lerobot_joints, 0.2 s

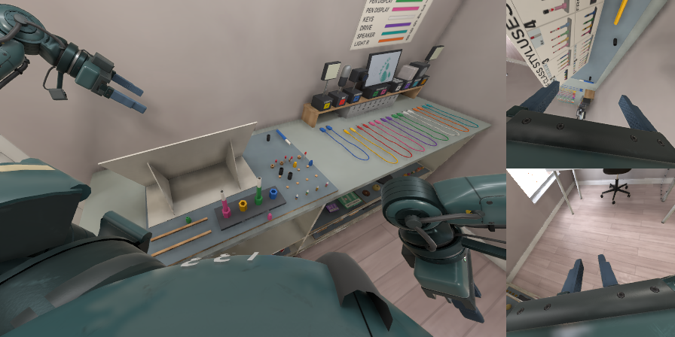R joints 118 27 -132 129 -75 102 12, 283 -269 210, -17 -74 -64, -97 23 0, 28. L joints 94 100 -74 89 -62 81 -45, 397 529 345, 52 -39 -76, 61 80 0, 110. Torso joints 407. Base. Head 25 46. Camera 102 34 555, 63 29 -72, 42 -91 0
{"right_j1.pos": 118.1, "right_j2.pos": 26.7, "right_j3.pos": -132.1, "right_j4.pos": 129.2, "right_j5.pos": -74.6, "right_j6.pos": 101.6, "right_j7.pos": 12.2, "right_grip.pos": 26, "left_j1.pos": 93.7, "left_j2.pos": 99.9, "left_j3.pos": -74.4, "left_j4.pos": 89.3, "left_j5.pos": -61.8, "left_j6.pos": 80.9, "left_j7.pos": -45.4, "left_grip.pos": 100, "t1.pos": 406.7, "forward.pos": 0.0, "left.pos": 0.0, "turn_left.pos": 0.0, "pan.pos": 24.9, "tilt.pos": 46.2}

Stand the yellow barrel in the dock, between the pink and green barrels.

{"right_j1.pos": 120.0, "right_j2.pos": 29.7, "right_j3.pos": -131.2, "right_j4.pos": 125.7, "right_j5.pos": -75.4, "right_j6.pos": 101.1, "right_j7.pos": 10.4, "right_grip.pos": 26, "left_j1.pos": 91.2, "left_j2.pos": 101.4, "left_j3.pos": -78.3, "left_j4.pos": 88.8, "left_j5.pos": -59.8, "left_j6.pos": 76.2, "left_j7.pos": -50.1, "left_grip.pos": 65, "t1.pos": 406.6, "forward.pos": 0.0, "left.pos": -0.2, "turn_left.pos": 0.0, "pan.pos": 24.9, "tilt.pos": 46.2}
